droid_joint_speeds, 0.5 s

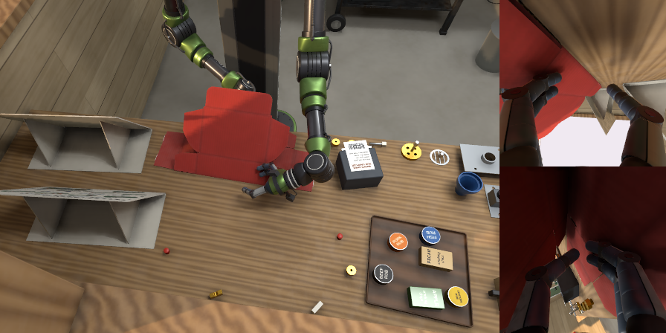R joints -52 -13 91 -130 -36 -50, 462 93 33, 80 36 -48, -43 -19 -88, 9, tips 0 -14 145, 12 12 147, -12 12 147. L joints 4 28 58 65 -76 151, 609 67 52, -35 -70 -63, 85 -51 10, 70, tips 0 45 145, 12 -39 146, -12 -45 146. Torso joints 677. Base. Camera 1144 141 1057, -50 -8 -86, -8 100 -4

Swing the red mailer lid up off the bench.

[0.00, 0.00, 0.00, 0.00, 0.00, 0.00, 0.82, 0.000, 0.000, 0.000, 0.000, 0.000, 0.000, 0.000, 0.000, 0.000, 0.04, 0.01, -0.05, 0.41, 0.61, -0.30, 0.38, 0.000, 0.000, 0.000, 0.000, 0.005, 0.002, 0.000, 0.000, 0.000, 0.000, 0.000, 0.000, 0.000]
